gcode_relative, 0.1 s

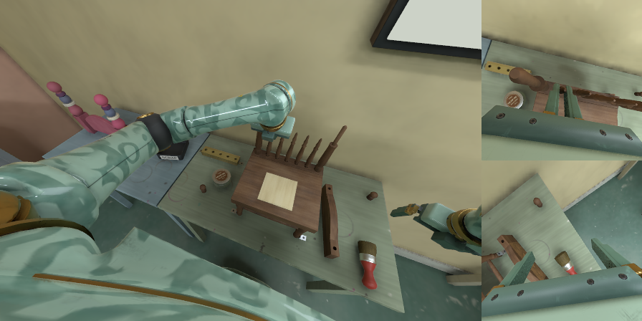R 426 -386 193, 32 -12 -94, -37 -93 -1, 110. L 542 73 281, 51 0 -86, 0 -100 0, 11. Base. Head 21 52. Camera 132 27 649, 58 22 -78, 36 -93 0

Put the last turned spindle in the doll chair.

T1 G91 G1 X0.4 Y2.6 Z-0.7 A0.0 B0.7 C0.5 S110.0
T2 G91 G1 X-0.6 Y-0.2 Z3.9 A0.1 B-0.4 C0.0 S0.0
